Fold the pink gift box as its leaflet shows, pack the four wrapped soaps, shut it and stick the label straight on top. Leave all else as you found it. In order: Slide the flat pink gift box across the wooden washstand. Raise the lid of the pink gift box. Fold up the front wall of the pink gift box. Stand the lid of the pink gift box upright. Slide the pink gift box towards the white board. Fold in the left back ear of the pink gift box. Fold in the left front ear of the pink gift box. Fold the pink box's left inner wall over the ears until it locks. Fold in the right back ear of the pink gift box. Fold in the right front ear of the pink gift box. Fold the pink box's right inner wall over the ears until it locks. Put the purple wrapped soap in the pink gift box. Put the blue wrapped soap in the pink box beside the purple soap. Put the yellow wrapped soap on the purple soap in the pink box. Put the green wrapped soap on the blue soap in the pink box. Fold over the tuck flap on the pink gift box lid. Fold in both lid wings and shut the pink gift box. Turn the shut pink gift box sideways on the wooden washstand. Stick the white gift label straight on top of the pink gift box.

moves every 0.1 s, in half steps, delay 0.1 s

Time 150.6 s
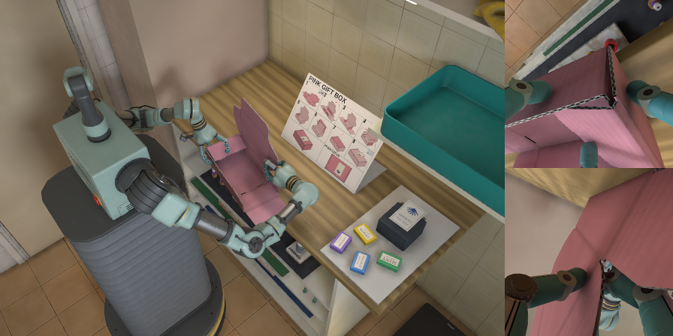C549 R500822534443520580418492443000t500490644i503504641m492504643e482810439 L449833560528595490453522586075t500545647i539477647m460477647e374810588

R490518497t500507497i496496497m510495495 L505514507491502535500i498500500
R490516497i497496498m509496495 L499514510492502525500
Rt500506497i498496498m509496495 L495514514490502517500
R490510497i499497498m508496495 L493512513i497502499m500501500
Rt500505498m508496496 L493508511494500503500t500497500i499501499m503503500
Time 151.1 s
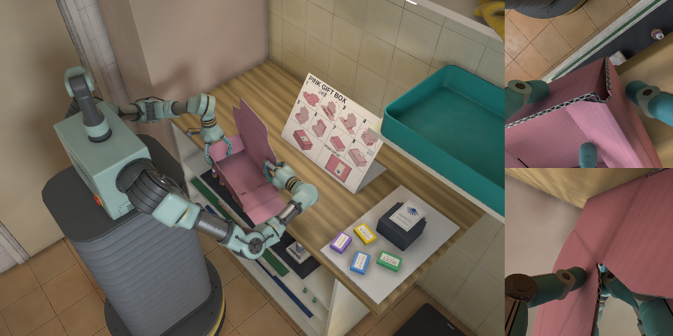C549 R500823534443520579418491443001t500489644i503504642m491504644e482810439 L449836561508598483450519585076t500545647i540475647m461476646e382802592

Ri499497499m507497496 L493508509498504502500t500496500i496504499m504504500
R492510499 L491506507500508502500t500493499i492506499m509507499
L489506507502512504500t500493498i489508498m511508498
L489504505501512506500t500497499i493505499m506505499
L491504505505512509500t500498500i493504499m505505499e512496497
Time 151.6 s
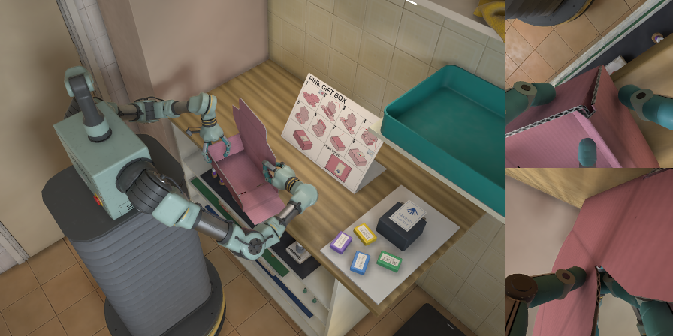C549 R499824534442520579418491443002t500489645i504504642m491505644e481810439 L448838563505598481454519587060t500537645i534480646m468480646e381802592

R494506499i499497499 L492504503507512507500t500501501i498501500m500502500e516494498
L492504501509514507500t500499500i496502499m503503499e514494497
L490504501510514505500t500501500i500501500m500501500
Rm506497497 L490504501510512505500t500491498i492505498m509506498
L490504501510512505500t500494499i495503499m506505499
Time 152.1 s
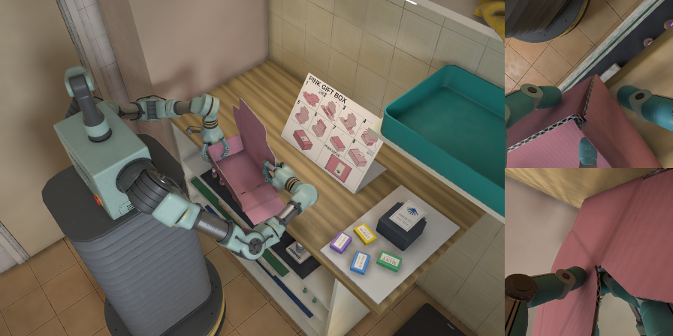C549 R499824534442520579418491443002t500489645i504504642m491505644e481810439 L446839563498599486462512592056t500537646i531482645m469481645e383801593

L490502501508512505500t500496500i497502500m505504500
L490500503506512505500t500497500i496502500m505504499
L488500503504512502500t500496500i495503500m506505499
L488500503502510500500t500495499i494503499m507505498
L490498501502508498500i495503498m507505498
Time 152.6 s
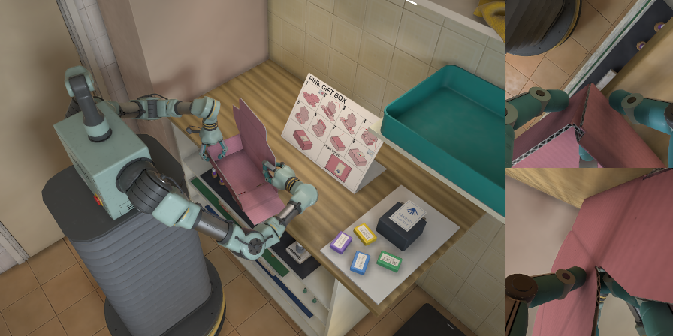C549 R499824534442520579418491443002t500489645i504504642m491505644e481810439 L445840564494599491470507595041t500528645i524486645m475485645e385799593

Lt500494499i494504498m509506497
Li495503499
Lt500495500i495503499m507505498
Lt500496500i495503499m506504499
Li495503499m506504499
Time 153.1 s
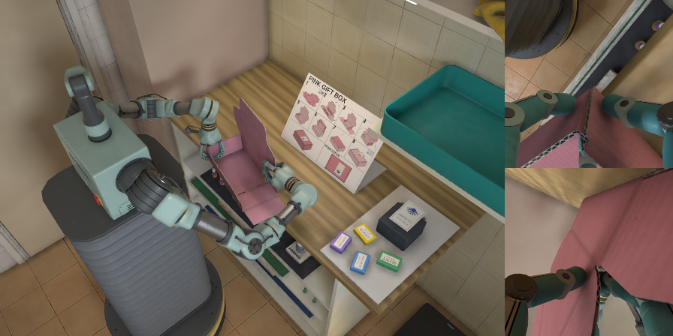C549 R499824534442520579418491443002t500489645i504504642m491505644e481810439 L444840564495600492473506596027t500521644i519489644m481488644e384799594

Lt500496499i494503498m506504498
Rt500509495i494495495m511494493 L498498502t500492498i490506496m510506496
Rt500516491i486490489m519489486 L497498506498502498500t500489496i486508493m512508494
Rt500517489i484489486m521488483 L497498508495504493500t500489495i486509493
Rt500518490i484489487m522488484 L493498507493504491500t500488495i487510493m509507496
